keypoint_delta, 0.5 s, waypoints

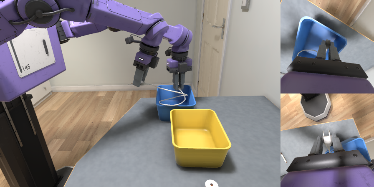R -21 258 672, -31 94 13, 40 0 92, 34. L 147 320 741, -1 100 0, 98 1 20, 15. Camera 412, -3 42 91, 100 6 0

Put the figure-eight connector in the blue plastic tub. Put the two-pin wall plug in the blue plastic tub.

R498535498504500510496500492 L499568500488501498515501503
